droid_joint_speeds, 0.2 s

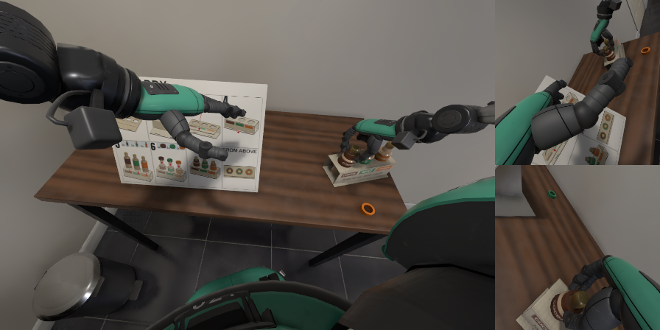R joints 24 128 -54 128 121 -7 -17, 353 -426 105, 2 1 -100, 98 19 2, 29, tips 15 23 125, 24 66 126, 6 68 125, -10 43 56, -22 42 51. L joints 83 47 -66 130 81 -63 15, 368 -14 240, 5 -12 -99, -38 91 -14, 82, tips 116 -44 45, 27 -143 97, 3 -139 116, -7 -127 114, -17 -39 55. Torso joints 263. Base. Camera 120 -24 488, 57 -20 -80, -29 -96 3

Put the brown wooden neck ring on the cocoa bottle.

[0.00, 0.00, 0.00, 0.00, 0.00, 0.00, 0.00, 0.68, -0.001, -0.028, 0.003, -0.001, 0.021, 0.003, 0.000, 0.019, 0.002, 0.000, 0.000, 0.000, 0.000, 0.000, 0.000, 0.00, 0.00, 0.00, 0.00, 0.00, 0.00, 0.00, 0.15, 0.000, 0.000, 0.000, 0.000, 0.000, 0.000, 0.000, 0.000, 0.000, 0.000, 0.000, 0.000, 0.000, 0.000, 0.000, 0.000, 0.000, 0.000, 0.00]
